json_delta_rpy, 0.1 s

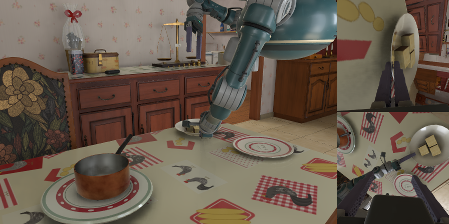R 351 -105 358, -14 36 -92, -4 -93 -36, 80. L 311 -100 24, 46 -73 -50, 26 -43 87, 5. Camera -123 951 408, 48 -84 -25, -87 -49 -2

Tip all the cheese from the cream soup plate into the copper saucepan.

{"left": {"position": {"x": 0.0, "y": 0.0, "z": 4.0}, "grip": 0.01}}
